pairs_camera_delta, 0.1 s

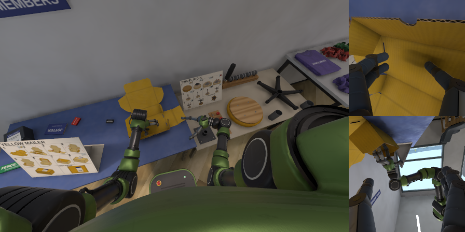R 83 76 819, -95 32 -3, 30 82 -48, 126, tips 0 -76 146, 12 74 147, -12 74 146. L -164 80 928, 41 22 88, -84 48 28, 68, tips 0 43 143, 12 -42 144, -12 -42 144. Base. Camera 903, 0 -49 -87

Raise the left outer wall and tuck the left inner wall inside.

R: position x=+0 y=+1 z=-1 rotation rx=+0.1 ry=-0.1 rz=+0.0 thumb thumb_x=+0 thumb_y=+1 thumb_z=+0 index index_x=+0 index_y=+0 index_z=-1 middle middle_x=+0 middle_y=+0 middle_z=+0 | L: position x=-7 y=-7 z=+24 rotation rx=+0.1 ry=-0.2 rz=+0.0 grip=+1 thumb thumb_x=+0 thumb_y=+0 thumb_z=-1 index index_x=+0 index_y=+0 index_z=+0 middle middle_x=+0 middle_y=+0 middle_z=+0 | base forward=+0 left=+0 turn_left=+0.0
